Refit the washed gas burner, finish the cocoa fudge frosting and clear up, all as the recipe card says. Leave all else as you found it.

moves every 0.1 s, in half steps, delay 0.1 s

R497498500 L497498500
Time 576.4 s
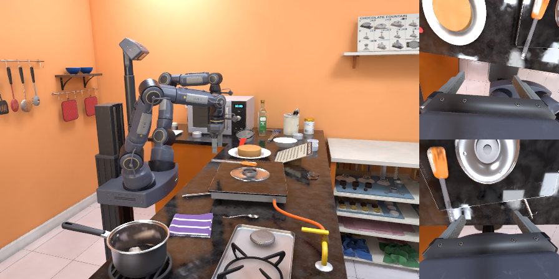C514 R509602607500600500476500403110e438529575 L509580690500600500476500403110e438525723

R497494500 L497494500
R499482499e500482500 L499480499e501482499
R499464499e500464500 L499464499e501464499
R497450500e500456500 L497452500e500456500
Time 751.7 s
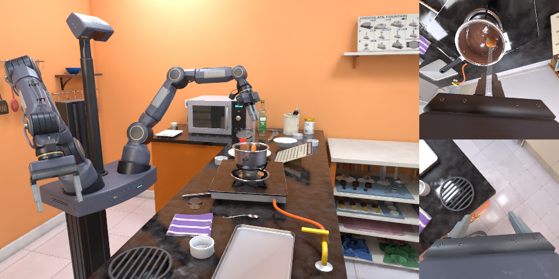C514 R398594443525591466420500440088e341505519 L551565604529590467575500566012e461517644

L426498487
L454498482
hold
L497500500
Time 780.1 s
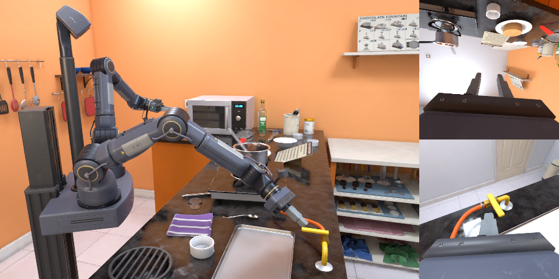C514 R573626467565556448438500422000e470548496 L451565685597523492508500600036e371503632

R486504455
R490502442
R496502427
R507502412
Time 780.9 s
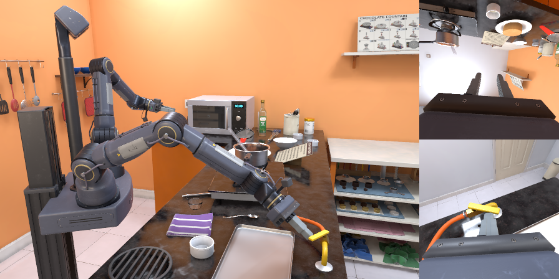C514 R573627452565557450439501421000e470551488 L451565685597523492508500600036e371503632

R535492453
R529492462
hold
hold
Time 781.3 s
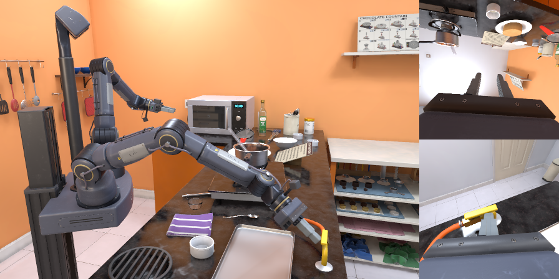C514 R577627448565558450439500421000e471556484 L451565685597523492508500600036e371503632

hold
R505492477497502494526
R489486482
R477464487
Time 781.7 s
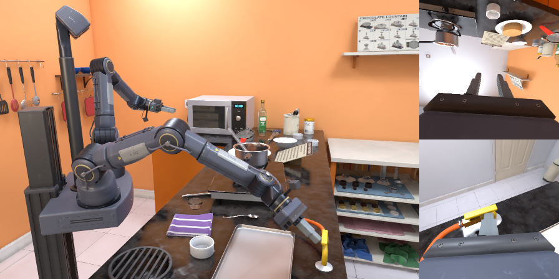C514 R577627448565557450439501421000e471555485 L451565685597523492508500600036e371503632

R467442497499502499500e471444496
R458446532500496506500
R450460555503492511500
R443480572504488517500
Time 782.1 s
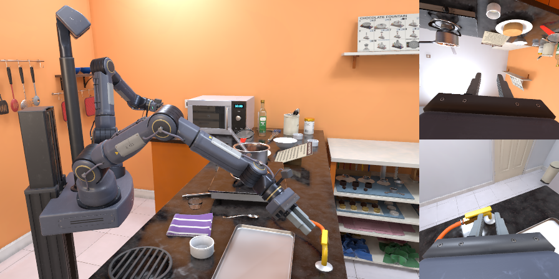C514 R569617451565558451440499420026e465544484 L451565685597523492508500600036e371503632

R436496580504486520500
R432502587505484521500
R429502587505484521500
R429504587505484521500
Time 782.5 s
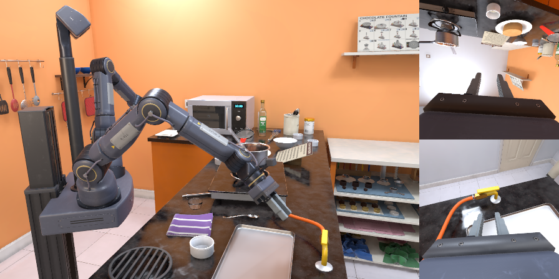C514 R556616468561568460449494414026e457532486 L451565685597523492508500600036e371503632

R431504588505484521500
R431504586505484521500e471474496
R428502588507482522500
R429502584505484521500
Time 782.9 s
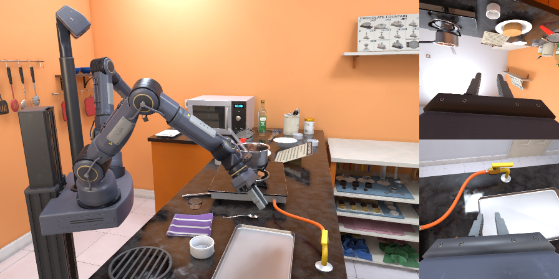C514 R541617487554578469461491408026e450524487 L451565685597523492508500600036e371503632

R431502586505484521500
R431504586505484521500
R431504586505484521500
R431504586505484521500
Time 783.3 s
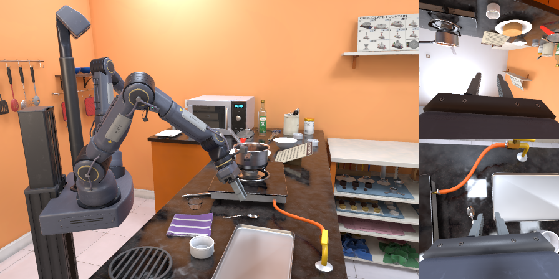C514 R527618505545587478474489404026e445520488 L451565685597523492508500600036e371503632

R428506586507484522500
R428508586507484522500
R429510584505484521500
R428512586505484521500e511504512
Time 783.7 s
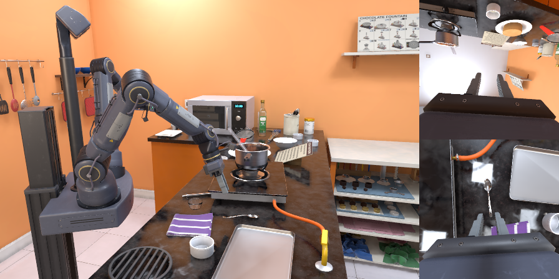C514 R512619523533593487487490401026e444518491 L451565685597523492508500600036e371503632

R429514581505484521500e515508513
R429514581507484519500e518508519
R429514584507484519500e520510523
R428516586505484521500
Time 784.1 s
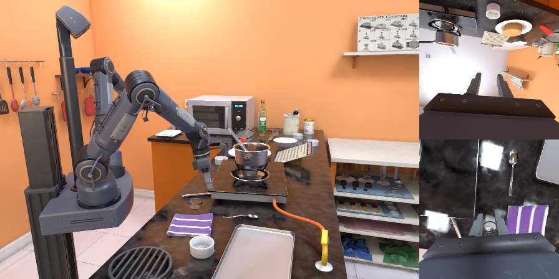C514 R497622541520598493500493400026e446519494 L451565685597523492508500600036e371503632

R429516581505484521500
R429514581505484521500
R434512575505486518500
R452508556504488514500
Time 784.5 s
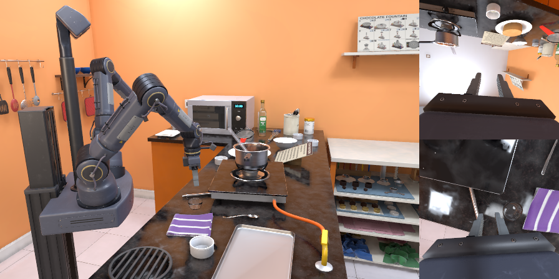C514 R482626559506600498513497401026e451521501 L451565685597523492508500600036e371503632

R469504534503492508500
R482502516503496506500
hold
hold
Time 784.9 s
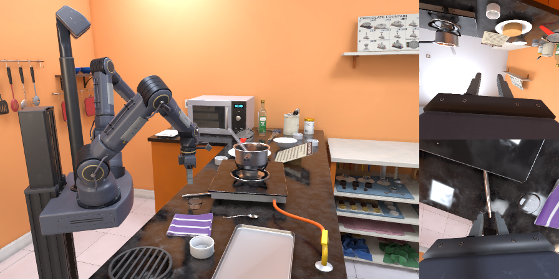C514 R477627566500600500518500402026e454524505 L451565685597523492508500600036e371503632

hold
hold
hold
hold
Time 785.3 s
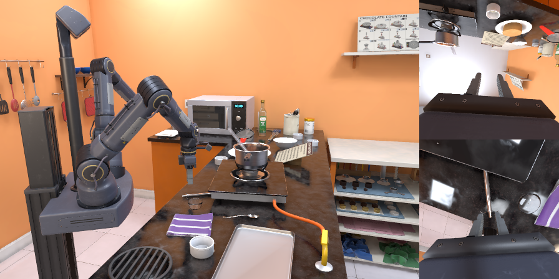C514 R477627566500600500518500402026e454524505 L451565685597523492508500600036e371503632

R500500497
hold
hold
hold
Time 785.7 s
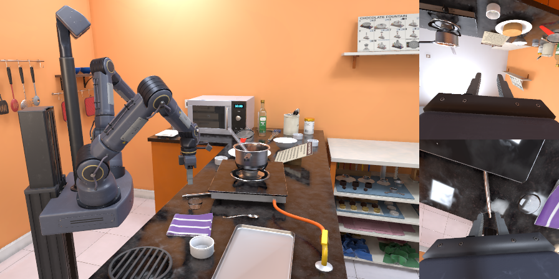C514 R477627566500600500518500402026e454524505 L451565685597523492508500600036e371503632

R497508497
R498522496
R500542497
R500554497e528528514
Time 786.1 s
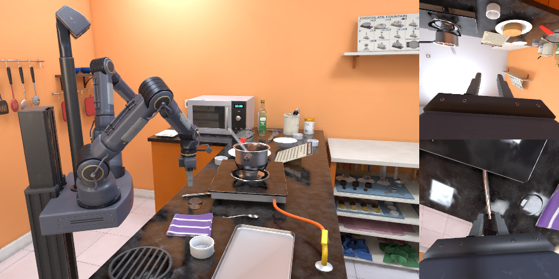C514 R477630566500600500518500402026e455525506 L451565685597523492508500600036e371503632

R499554499
R497546497
R499534499499500499500
R499522499
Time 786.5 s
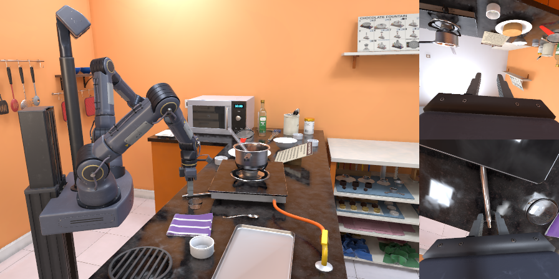C514 R477641566500600500518500402026e460530509 L451565685597523492508500600036e371503632

R499510499
hold
hold
R500498497500500500474 L499498499500500500480
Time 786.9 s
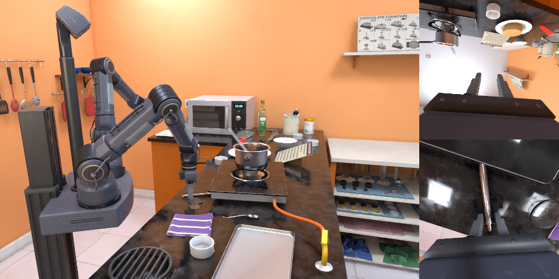C514 R477643566500600500518499402026e461531511 L451565685597523492508500600036e371503632

hold
R499500499
hold
hold
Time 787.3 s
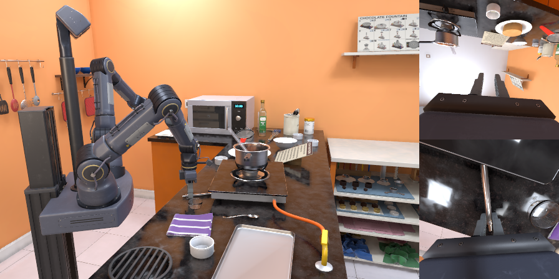C514 R477643566500600499518499402012e461531511 L451565685597523492508500600017e371503632

hold
L498498496
R489494498 L502500491507502498500
R476490497 L506504484514506496500
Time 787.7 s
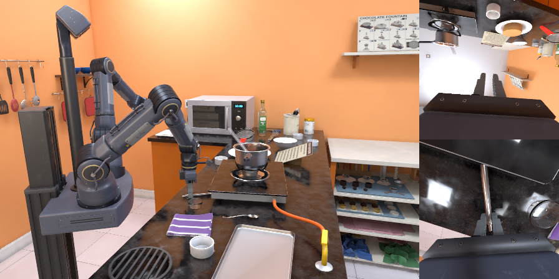C514 R477643566500600499518499402012e461531511 L451565685597523492508500600016e371503632

R462486498 L513508474522510496500
R456482498 L518512468531514496500
R466458499 L522514464535514497500
R482436499 L524516462535516497500
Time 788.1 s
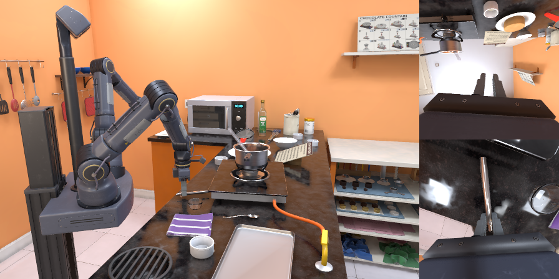C514 R469640565500600499518499402012e458527511 L455567680597522489516481597016e371504633

R493426502503502500500e470472465 L524516462537516495500
R500430508507504501500 L522514464537516495500
R515438522513512501500 L524514462537516495500
R529450534518516501500 L524514462537516495500
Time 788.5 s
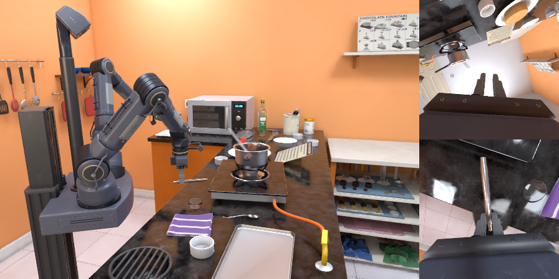C514 R469625567500600503515503401012e451521505 L460571672596523484525455586016e370504635

R536458544524520500500 L522516464535514494500
R542462546527522500500 L521516462535514494500
R544460550528522499500 L521516462537516495500
R544460550528522499500 L522516464535516497500
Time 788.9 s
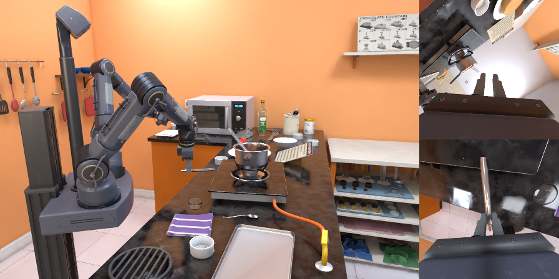C514 R477616577501598520500520402012e450521501 L466575665595524479532434568016e370505638

R542462546528522499500 L521516465534516496500
R540462545527522500500 L522516464537516495500
R533470535521516500500 L522516464537516495500
R519482520514510499500 L520518466537514495500
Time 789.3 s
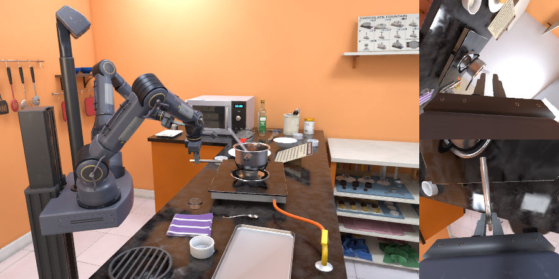C514 R486608587506592538485539409012e451522500 L471579657593527475536418544016e370507642

R509490508 L520522466537516495500
L518524468535516494500
L517526469535516494500e502518537
R497498500 L516528471537514495500e503520538
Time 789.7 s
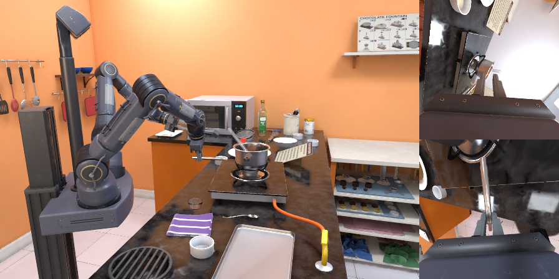C514 R488607589508590542483543411012e452522500 L476584651591530472536408516016e370509647

L516530474537514495500e507520536
L516532471537516495500e512522538
R500500497 L514534472537516495500
L514532475535516497500
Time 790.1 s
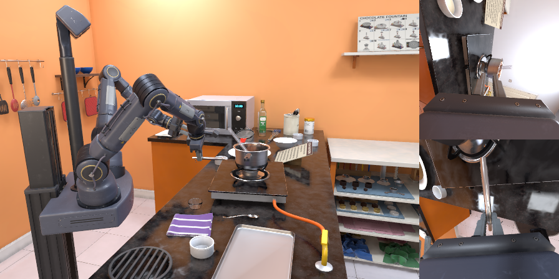C514 R488607589508590542483543411012e452522500 L479591645589535470533406487016e372514655

L516534474537516495500
L514534475537514495500
L514534475537516495500
L514532475537516495500
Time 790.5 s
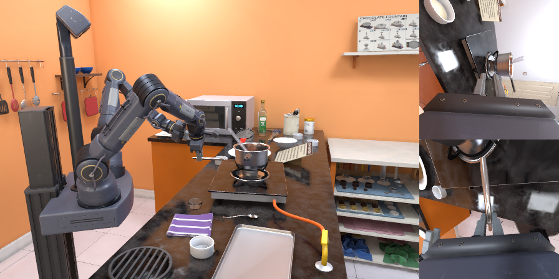C514 R488607589508590542483543411012e452522500 L483598640587540470527413460016e376519662

L514532475537516495500
L514534475537516495500
L516534477537514495500
L517534475537514495500
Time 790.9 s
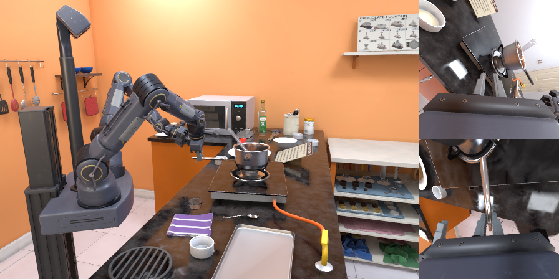C514 R488607589508590542483543411012e452522500 L487606635585545472518426436016e383522666

L516532474538516494500
L514532475538516494500
L513534477537516495500
L516534477537516495500e565496461
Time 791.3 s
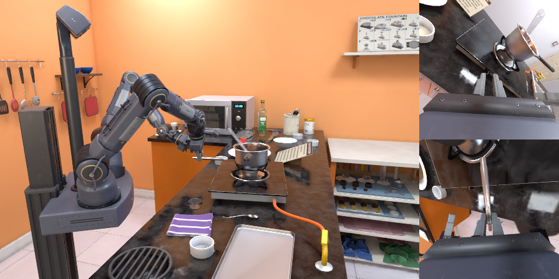C514 R488607589508590542483543411012e452522500 L490613630584549475507445417016e396522662

L516534477537516495500e571492448
L517532475537516495500e571492443
L516532477537514495500e569496441
L516532477537514495500e569500433
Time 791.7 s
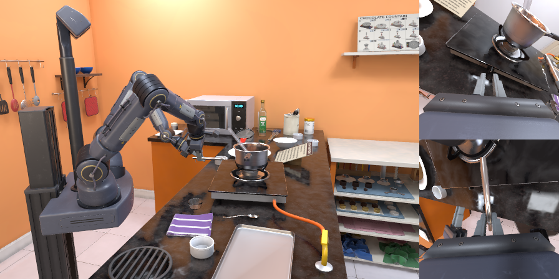C514 R488607589508590542483543411012e452522500 L494621625582552478495469405016e410521653

L514532475537516495500e575498411
L513530477534514496500e574500392
L510524482525510496500e559504402
L508514488518506498500e538508429
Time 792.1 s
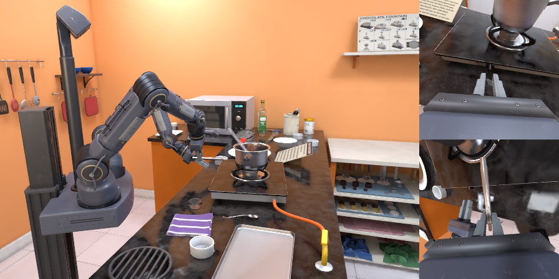C514 R488607589508590542483543411012e452522500 L498628620582554483483494402016e425521635

L504506496510504498500e519504461
hold
hold
hold
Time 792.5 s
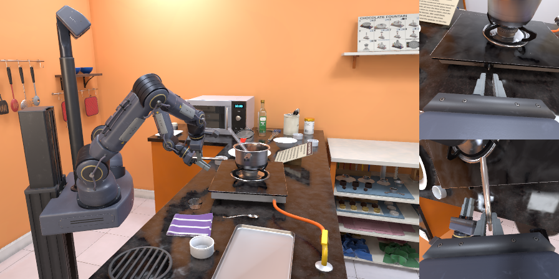C514 R488607589508590542483543411012e452522500 L499630620582554484481500402016e430522625

hold
hold
hold
R497498500
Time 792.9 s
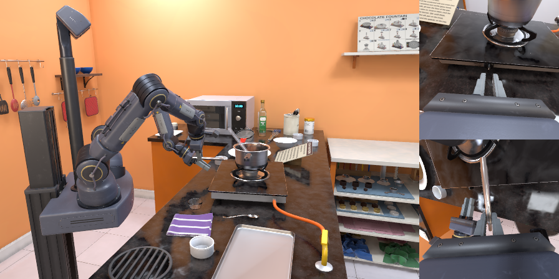C514 R488607589508590542483543411012e452522500 L499630620582554484481500402016e430522625

R496498502
hold
hold
hold
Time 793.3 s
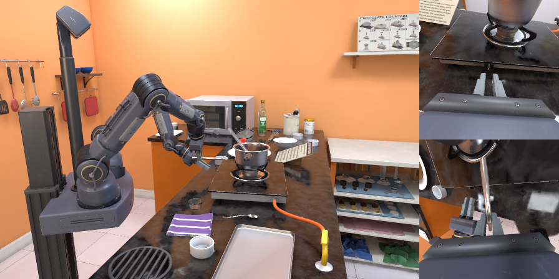C514 R488607589508590542483543411012e451522500 L499630620582554484481500402016e430522625

L508506497e513508485
L521514495e528516469
L534520493e536526460
L538524494e538530459
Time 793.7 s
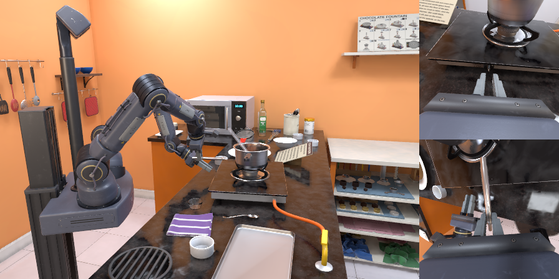C514 R488607589508590542483543411012e451522500 L502632619582555484481500402016e433524622

L532520494e531528466
L521512495e520518475
L510504498
hold
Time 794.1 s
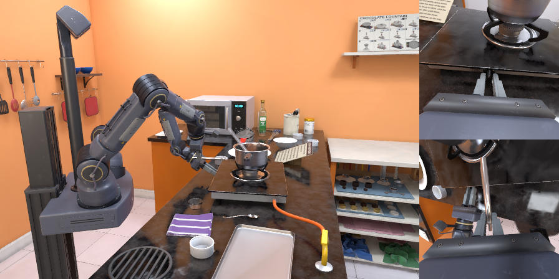C514 R488607589508590542483543411012e451522500 L508636618582555484481500402016e439529615

hold
hold
hold
hold
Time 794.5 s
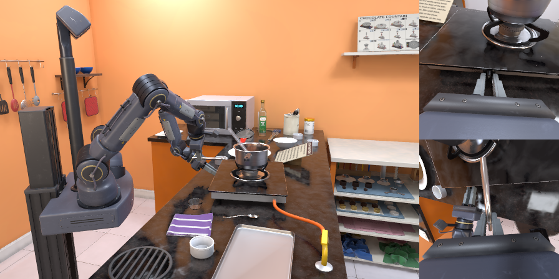C514 R488607589508590542483543411012e451522500 L508636618582554484481500402016e439529615

L497498500
hold
hold
hold
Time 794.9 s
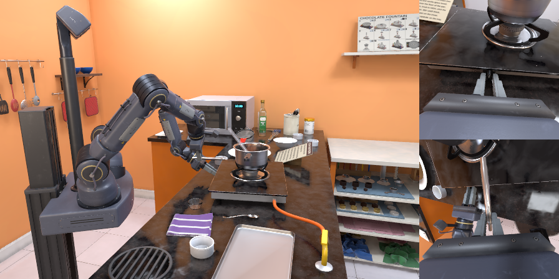C514 R488607589508590542483543411012e451522500 L508636618582554484481500402016e439529615

L499498501500500500496
hold
hold
L499498499500500500497
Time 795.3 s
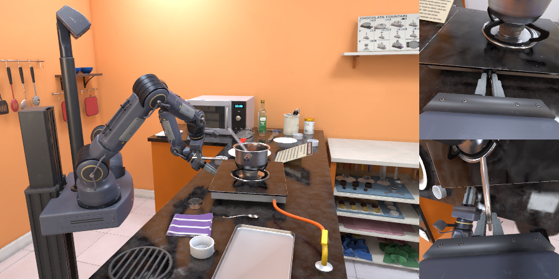C514 R488607589508590542483543411012e451522500 L508636618582555484481500402012e439529615

hold
L499498499500500500497
hold
hold
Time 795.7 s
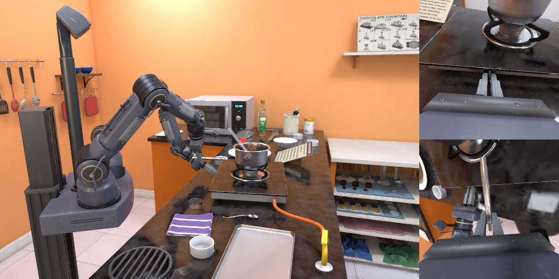C514 R488607589508590542483543411012e451522500 L508636618582555484481500402007e439529615

L499498499494496500500e504504496
L499498499482488502500e505504491
L499498499472482501500e507506493
L497498497469480502506e507508490
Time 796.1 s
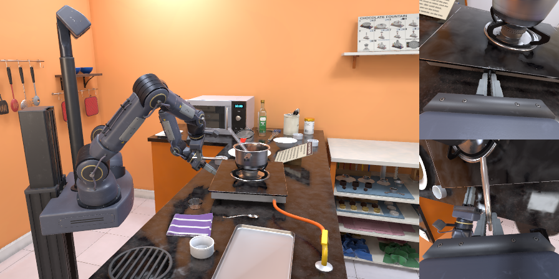C514 R488607589508590542483543411012e452522500 L508636618582554483486492401007e439529614

L497498497469478502500
R499498499 L497498497469476502500
L497498497468478503500
L497498497468480503506
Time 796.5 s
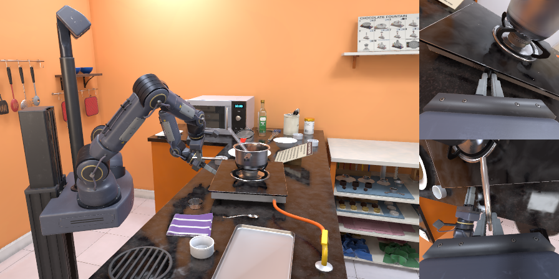C514 R488607589508590542483543411012e451522500 L508636618584552484500470405009e440530615

L497498497468480503500
L497498497469480502500
L496498496468480503500
L496496496468480503500
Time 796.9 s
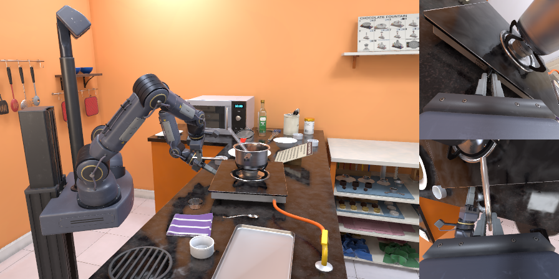C514 R488607589508590542483543411012e452522500 L508636618585550483513449415010e440531620

L496496496468482503506
L497496497468482503500
L497496497468482503500
L497496497468482503500
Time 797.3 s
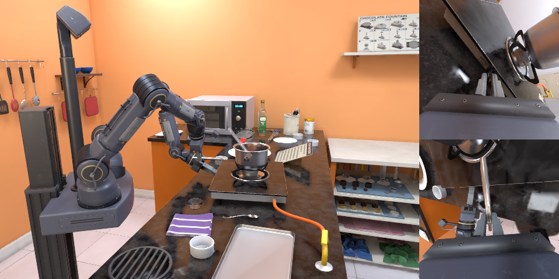C514 R488607589508590542483543411012e451522500 L508636618586548483525431432011e439531625

L497496497468482503500
L497496497468484503500
L497496497470484503500
L497496497469484504500
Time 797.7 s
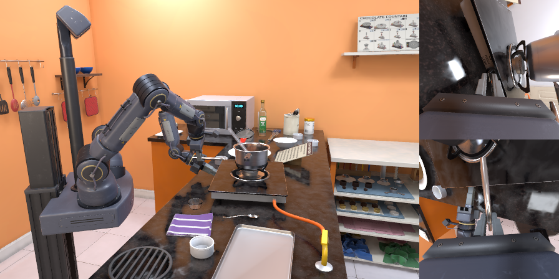C514 R488607589508590542483543411012e451522500 L508635618587546483534419453010e438532630

L498496496468482503500
L498496496468482503500
L498496496468484503500e494508530
L500494497468486503506
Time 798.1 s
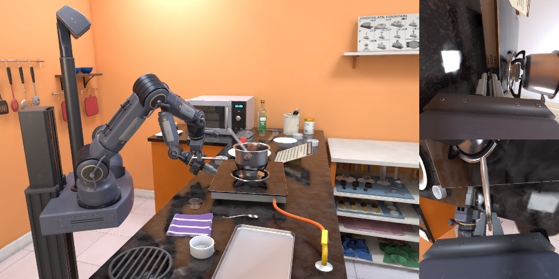C514 R488607589508590542483543411012e452522500 L508635618588545484541412477010e438533634

L500494497473488503500
L500496497487494502506
hold
hold
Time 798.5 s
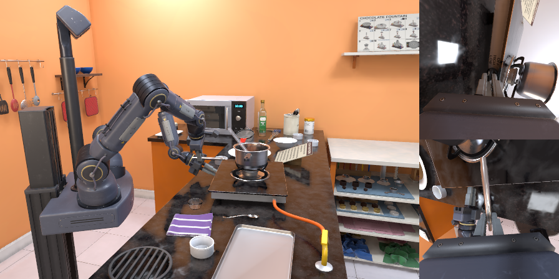C514 R488607589508590542483543411012e452522500 L508635618588545483544411493009e436534639

L500496497500500497500
hold
hold
R500510508 L500496497500500500510
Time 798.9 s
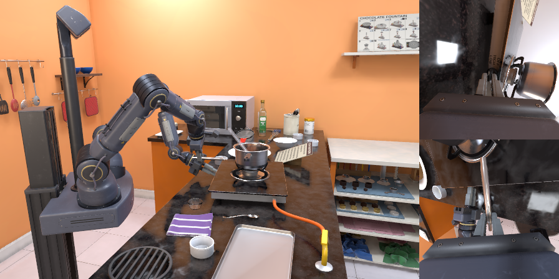C514 R488607589508590542483543411012e452522500 L508635618588544483544410494009e436534639

R505524524 L498494496500500500507
R512544546499502499500 L497494497
R519558560e544542562 L493492499
R523564561 L476480503
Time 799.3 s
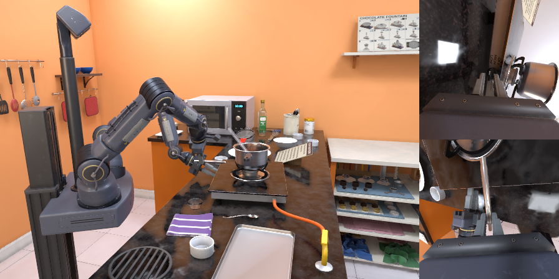C514 R490614596508591541482542411012e455525506 L507635617588545483544411494018e436534639

R531556549 L455472508503502497500
R548538527 L445476507508508497500
R561520504 L452480502515514495500
R558508490 L462484498522518493500
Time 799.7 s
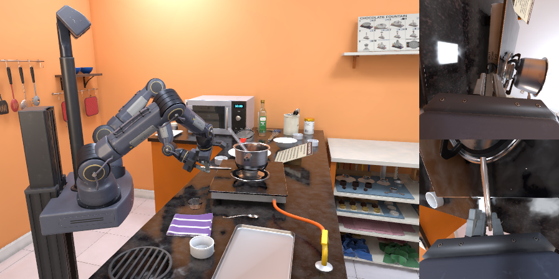C514 R499624605508591541482542411012e464535517 L499630619588543481542410489016e432530640

R542502489 L470488494525522493500
R521498495 L474490493526524492500
R506498497 L477492493526524492500
L478492491528524493500
